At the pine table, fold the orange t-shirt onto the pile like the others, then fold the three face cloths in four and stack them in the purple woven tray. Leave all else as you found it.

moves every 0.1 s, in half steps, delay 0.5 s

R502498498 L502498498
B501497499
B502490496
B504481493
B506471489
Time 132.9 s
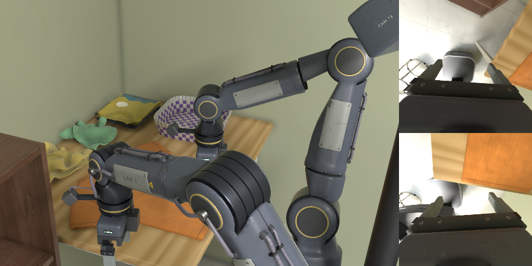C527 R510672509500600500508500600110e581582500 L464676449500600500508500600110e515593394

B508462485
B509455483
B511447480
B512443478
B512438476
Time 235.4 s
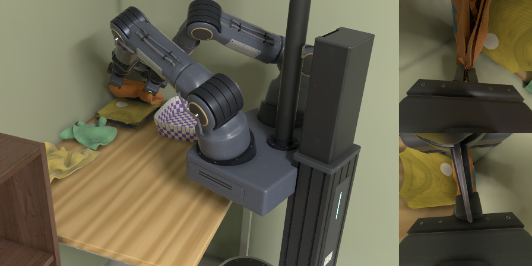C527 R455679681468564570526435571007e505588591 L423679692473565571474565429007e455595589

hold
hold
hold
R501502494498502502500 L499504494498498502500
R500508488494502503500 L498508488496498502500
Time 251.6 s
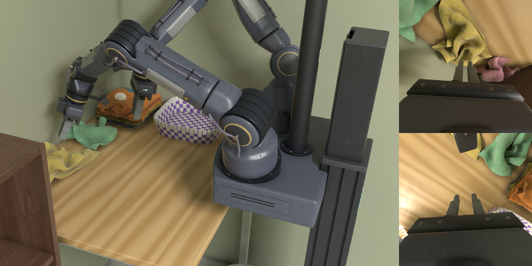C527 R452672606480598497467496594029e517564636 L397684588464593489533502406010e460591540

R470518500506472497503 L499498474505472491503
R468522500504474498500 L501504476507474493500
R464526501504474498500 L499510478509474495503
R460532499506472497500 L497518474511472494500
R458536499506472497500 L497524474511472494500
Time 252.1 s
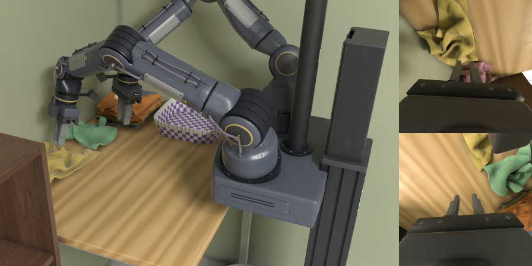C527 R443677606487599496441496580029e507575638 L397684581478596485559501419020e458593537

R456538500506472497500 L497530474514472496500
R458538499506472497500 L497532476514472496505
R464534499506476499500 L499530480514476496500
R468530500504480499500 L500528482512480498503
R476522499504486499503 L500520486508484499500
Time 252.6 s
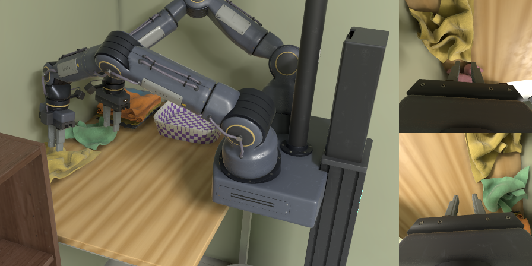C527 R432685606492600497420495559032e499587636 L396686574490599489580502440026e456595532

R486514500502492500500 L501512492506490499500
R494506501 L502506498
R500500500500498502500
hold
hold
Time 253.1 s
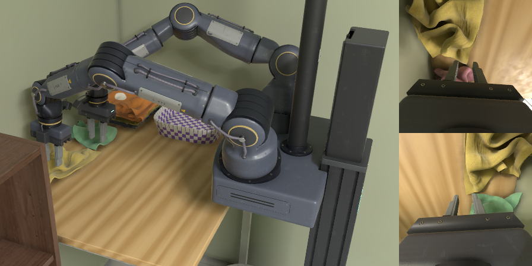C527 R420695606495600501408495538032e490603630 L395695567495600500592505462034e453599525

hold
hold
R502506502 L500506500
R502516504 L500514500
R503524506500500502500 L498522498500500502500
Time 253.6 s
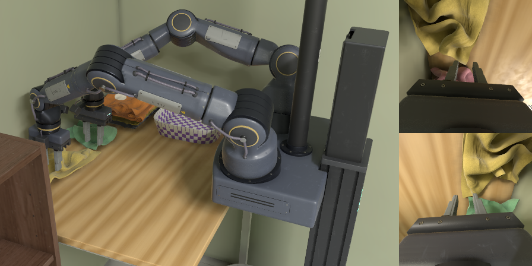C527 R418697606495600502406495534035e489606628 L395697567495600502594505466034e452600523

R501524504 L496524499501500504500
R502526504502500504500 L496526499
R502526504 L496526499500500502500
R501522504 L496522499501500504500
R501516504500500502500 L498518500
R502510502 L502510500
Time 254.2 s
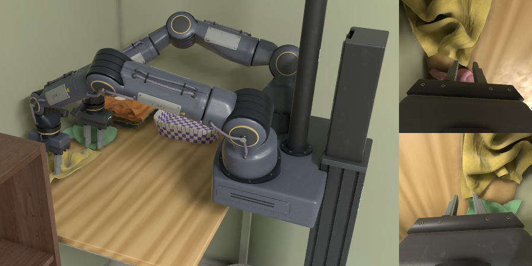C527 R418701607494600502406494534035e489608629 L394701566494600502594506466034e452602524

hold
hold
hold
hold
R504500499 L502500502
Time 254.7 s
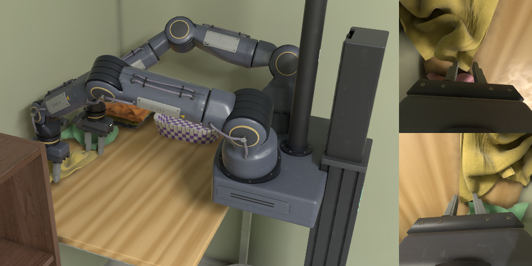C527 R418707608492600503406492534035e488611628 L393708566492600502594508466034e451607525

R504506499 L502504502
R502510502 L502506500
R502508502
R502504500 L502500500
R502504500 L502500500
R502504500 L502502500
L502504500
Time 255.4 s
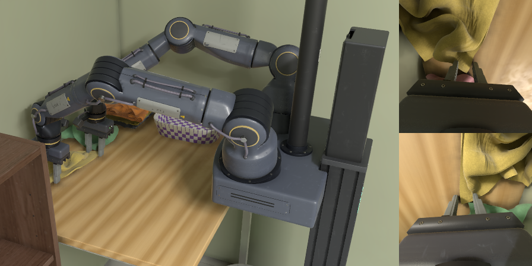C527 R418709608492600503406492534035e488612628 L393709566492600502594508466034e451608525

L502504502
hold
hold
R502506502500500500494 L500502502500500500495
R498506502 L498502502
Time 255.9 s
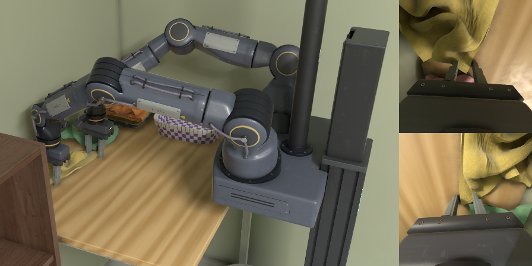C527 R418710608492600503406492534035e488613628 L393709566492600502594508466034e451608525

R496504502500500500489 L496502502500500500490
R494504503 L496504502
R494504503500500502484 L496504502500500500490
R498504502 L498502502
R500504502500500500495 L500504502500500500495
R498504502 L498504502
R496504502500500500493 L498504502500500500493
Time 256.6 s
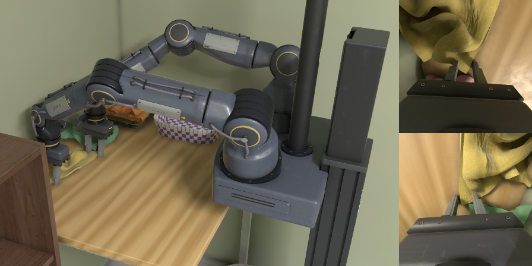C527 R418710608493600503406492534035e488614628 L392710566492600502594508466034e451610526

R494506503500500500493 L494504503500500500493
R496506502 L496504502
hold
hold
R502504502
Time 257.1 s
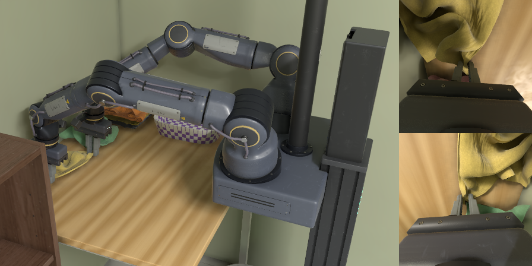C527 R416710608492600503406491534015e487615627 L391710567492600503594509466014e450611526

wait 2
R502500500 L504500498
R504494498 L507494495
R505486495502500500500 L511486491
R505478493 L513478488
R507472493 L515472490
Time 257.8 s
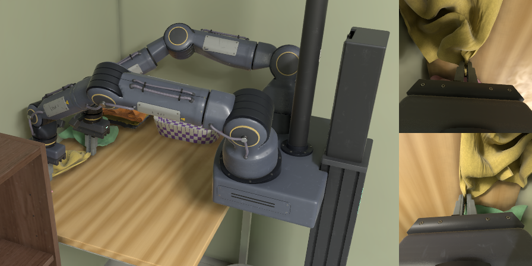C527 R415710609492600503406491534007e487616627 L389709568492600503594509466006e450612527

R509468495 L517468492
R514462496500500498500 L525462491500498498500
R520454497 L533454490
R528448496500500498500 L539446489500500498500
R534442496500500498500 L545440486499500496500
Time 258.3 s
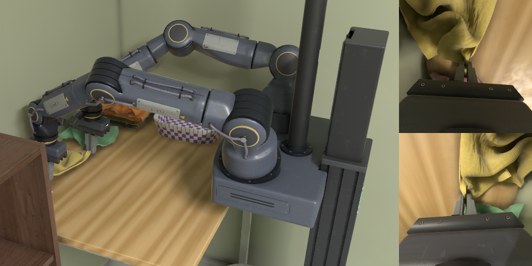C527 R415706608492600503406491534007e487613626 L391706566492600503594509466006e451608525

R536442495498500496500 L547442486498500496500
R534446496 L545446486498500496500
R526460499500500498500 L535460489
R518472498500498498500 L525472493
R510486499 L514486496500500498500
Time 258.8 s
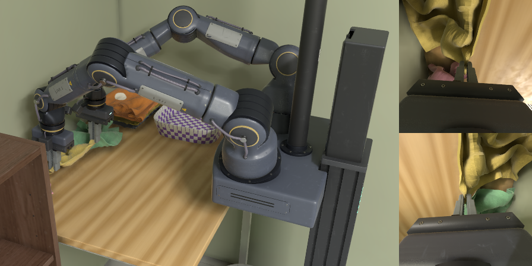C527 R420695607493600504406492534007e490603628 L399694563493600503594508467006e454595520

hold
hold
hold
hold
hold
